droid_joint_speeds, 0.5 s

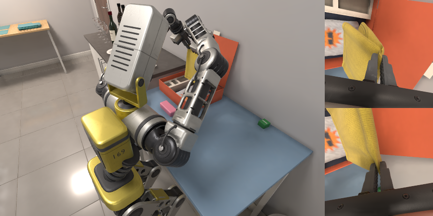R joints 130 -9 -106 53 -76 79 -24, 555 81 314, 59 0 -81, 80 -10 59, 7. L joints 117 45 -85 81 91 -84 -60, 574 239 314, 57 -14 -81, 81 -10 59, 7. Torso joints 293. Base. Camera -163 -480 687, 46 63 -63, 79 -62 -4

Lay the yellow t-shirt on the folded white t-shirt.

[-0.08, 0.02, -0.10, 0.11, -0.15, -0.19, 0.10, 0.93, -0.14, 0.03, -0.01, 0.05, -0.13, 0.23, 0.02, 0.94, 0.000, 0.000, 0.000, 0.000]
